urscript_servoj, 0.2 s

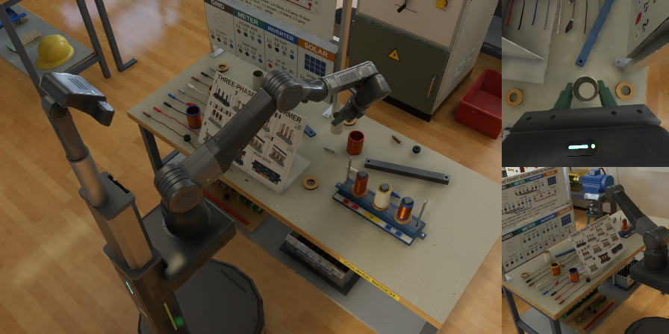R joints 15 70 29 29 98 61, 724 -128 122, -13 53 -84, 97 24 0, 46. Torso joints 528. Base. Camera -407 -827 1437, 44 46 -77, 68 -73 -5
servoj([0.2639, 1.2187, 0.4978, 0.5025, 1.7096, 1.0592])
rq_move(149)
set_torso([0.528])
set_base([0.000, 0.000, 0.0000])

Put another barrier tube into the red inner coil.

servoj([0.2773, 1.1826, 0.4513, 0.4540, 1.8372, 0.9664])
rq_move(177)
set_base([0.000, 0.000, -0.0001])
